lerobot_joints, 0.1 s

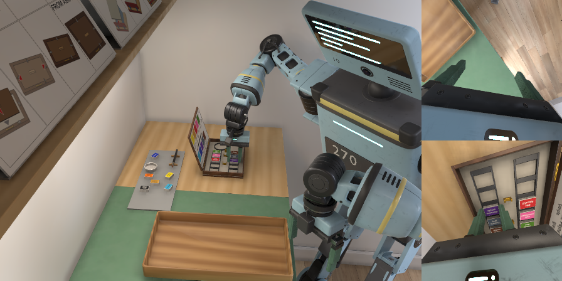R joints 79 113 -96 134 -107 59 -25, 191 -490 28, -1 -2 -100, 77 -64 0, 31. L joints 117 38 -85 103 -81 99 -114, 469 168 243, 0 0 -100, 0 100 0, 110. Torso joints 466. Base. Camera 1054 619 949, -48 -71 -51, -83 56 1
{"right_j1.pos": 78.6, "right_j2.pos": 113.3, "right_j3.pos": -95.8, "right_j4.pos": 134.3, "right_j5.pos": -107.0, "right_j6.pos": 59.2, "right_j7.pos": -24.6, "right_grip.pos": 28, "left_j1.pos": 117.2, "left_j2.pos": 37.8, "left_j3.pos": -84.6, "left_j4.pos": 102.8, "left_j5.pos": -81.0, "left_j6.pos": 98.8, "left_j7.pos": -114.0, "left_grip.pos": 100, "t1.pos": 466.5, "forward.pos": 0.0, "left.pos": 0.0, "turn_left.pos": 0.0}

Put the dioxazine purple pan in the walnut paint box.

{"right_j1.pos": 78.4, "right_j2.pos": 112.7, "right_j3.pos": -96.1, "right_j4.pos": 133.7, "right_j5.pos": -106.9, "right_j6.pos": 59.0, "right_j7.pos": -24.7, "right_grip.pos": 42, "left_j1.pos": 117.3, "left_j2.pos": 37.7, "left_j3.pos": -84.6, "left_j4.pos": 102.7, "left_j5.pos": -81.0, "left_j6.pos": 98.8, "left_j7.pos": -113.9, "left_grip.pos": 100, "t1.pos": 466.2, "forward.pos": 0.0, "left.pos": -0.2, "turn_left.pos": 0.0}
